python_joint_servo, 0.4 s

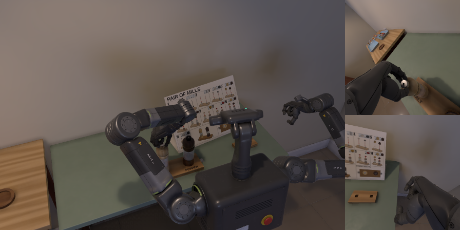R joints 146 110 -105 115 -89 81 -146, 370 -472 175, 12 38 -92, 95 -30 0, 29, tips 16 17 107, 16 77 107, 6 43 74, -10 40 66, -21 40 59. L joints 145 24 -117 114 105 -101 141, 419 156 194, 0 0 -100, -39 -92 0, 19, tips 15 -27 125, 24 -62 126, 6 -61 126, -10 -40 67, -21 -39 60. Torso joints 200. Base. Camera -531 452 1164, 73 -27 -63, -36 -93 -2
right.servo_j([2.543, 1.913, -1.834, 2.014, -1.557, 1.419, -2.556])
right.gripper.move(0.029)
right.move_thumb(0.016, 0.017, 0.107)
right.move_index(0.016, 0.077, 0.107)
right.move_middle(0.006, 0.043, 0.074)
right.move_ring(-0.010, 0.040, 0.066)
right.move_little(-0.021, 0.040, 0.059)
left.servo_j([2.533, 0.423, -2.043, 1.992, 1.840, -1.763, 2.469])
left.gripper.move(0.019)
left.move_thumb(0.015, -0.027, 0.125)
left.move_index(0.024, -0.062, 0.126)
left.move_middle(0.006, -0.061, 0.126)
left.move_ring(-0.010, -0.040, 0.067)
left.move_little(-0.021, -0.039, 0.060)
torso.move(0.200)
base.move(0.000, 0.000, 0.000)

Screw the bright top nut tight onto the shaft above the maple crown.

right.servo_j([2.545, 1.911, -1.829, 2.014, -1.555, 1.423, -2.554])
right.move_thumb(0.016, 0.016, 0.107)
right.move_middle(0.006, 0.043, 0.073)
left.servo_j([2.551, 0.607, -1.990, 2.178, 1.614, -1.583, 2.029])
left.gripper.move(0.002)
left.move_thumb(0.017, -0.047, 0.119)
left.move_index(0.022, -0.053, 0.123)
left.move_middle(0.006, -0.054, 0.122)
left.move_ring(-0.010, -0.040, 0.064)
left.move_little(-0.020, -0.039, 0.057)
torso.move(0.199)
